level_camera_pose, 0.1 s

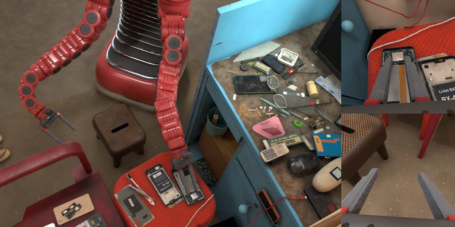R -358 1530 791, 70 60 -39, -53 6 -85, 80. L 198 1280 455, 36 56 -75, -90 0 -44, 24. Camera 1534, 8 85 52, 100 -9 0
R411882448570560461447506415080 L549820364536556425410500456024

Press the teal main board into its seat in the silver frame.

R410882448570560461447506415080 L549816365537556425410500456030
